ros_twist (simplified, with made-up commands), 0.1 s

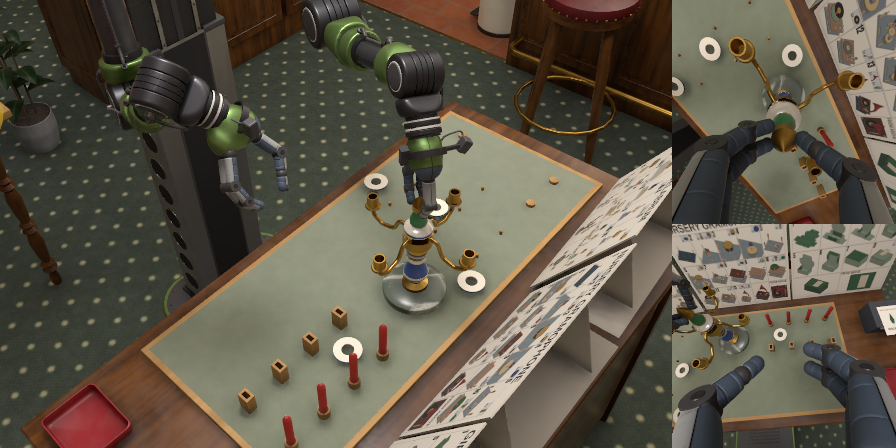R 523 -250 358, 57 0 -82, 0 -100 -1, 42, tips 0 -30 145, 12 29 147, -12 29 147. L 663 -24 262, 0 0 -100, 83 -56 0, 22, tips 0 21 145, 12 -18 146, -12 -18 147. Base. Camera 1182 -725 1112, -50 48 -72, 72 70 -4

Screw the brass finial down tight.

right_twist: {linear: {x: 0.000, y: 0.000, z: 0.000}, angular: {x: 0.00, y: 0.00, z: 0.00}}
right_gripper: {position: 0.042}
right_thumb: {thumb_x: 0.000, thumb_y: 0.000, thumb_z: 0.000}
right_index: {index_x: 0.000, index_y: 0.000, index_z: 0.000}
right_middle: {middle_x: 0.000, middle_y: 0.000, middle_z: 0.000}
left_twist: {linear: {x: -0.004, y: 0.004, z: -0.001}, angular: {x: 0.08, y: -0.03, z: -1.86}}
left_gripper: {position: 0.004}
left_thumb: {thumb_x: 0.000, thumb_y: 0.013, thumb_z: -0.002}
left_index: {index_x: 0.000, index_y: 0.000, index_z: 0.000}
left_middle: {middle_x: 0.000, middle_y: -0.010, middle_z: 0.000}
cmd_vel: {linear: {x: 0.000, y: 0.000}, angular: {z: 0.00}}
